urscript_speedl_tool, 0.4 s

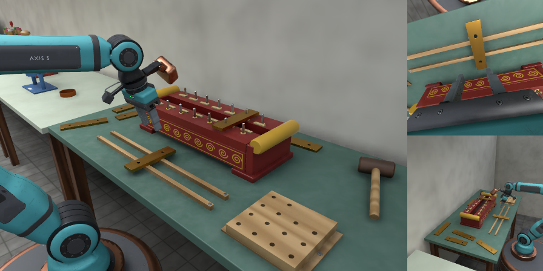R -167 374 868, 19 96 18, -70 0 72, 50. Camera 1280, -1 43 90, 100 3 0

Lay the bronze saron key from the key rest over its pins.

speedl(in_tool([0.033, 0.009, 0.063, 0.00, -0.02, 0.00]), a=5)
rq_move(140)
